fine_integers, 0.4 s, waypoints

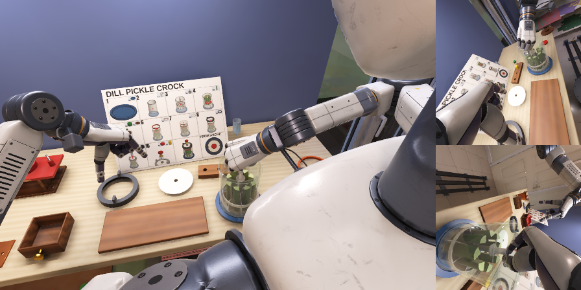R 440 -17 141, 58 -1 -81, -2 100 -3, 0, tips 15 42 124, 17 52 125, 7 45 63, -10 43 56, -22 42 51. L 487 263 217, 1 0 -100, -38 92 0, 71, tips 16 12 123, 15 -105 124, 6 -44 74, -10 -40 66, -21 -39 60. Base. Camera 2 203 621, 72 -29 -63, -39 -92 -2
43978,-1744,14092,-348,25189,-257,0,1458,4219,12408,1653,5189,12542,654,4505,6300,-1010,4273,5577,-2172,4157,5099,48724,26341,21655,-6135,30747,-40,7139,1553,1183,12278,1548,-10533,12386,636,-4380,7422,-986,-3999,6618,-2131,-3893,5981,0,0,0

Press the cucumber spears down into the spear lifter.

44281,-2443,13241,2912,24659,-1326,0,1609,5385,11984,1827,4043,12097,654,4512,6300,-1062,4236,5608,-2129,4155,5104,48719,26448,21676,-6137,30741,-47,7131,1557,1186,12277,1611,-10578,12395,637,-4305,7351,-989,-3997,6622,-2108,-3902,5985,-5,-14,1
